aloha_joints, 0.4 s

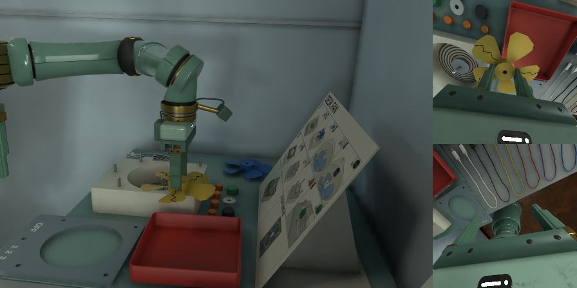R joints 129 29 -95 110 -101 108 -134, 441 -87 1014, 0 0 -100, 0 -100 0, 110. L joints 108 51 -92 98 128 -111 97, 542 278 902, -1 0 -100, 26 -97 -1, 41. Torso joints 217. Base. Camera 861 -352 1205, -34 89 -31, 93 37 3
[1.877, 0.891, -1.611, 1.704, 2.242, -1.930, 1.697, 0.37, 2.253, 0.502, -1.660, 1.927, -1.771, 1.892, -2.344, 1.00, 0.217, 0.000, 0.000, 0.000]

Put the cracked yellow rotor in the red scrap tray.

[1.794, 0.641, -1.601, 1.446, 2.148, -1.852, 1.653, 0.28, 2.253, 0.502, -1.660, 1.927, -1.770, 1.892, -2.343, 1.00, 0.217, 0.000, 0.000, 0.000]
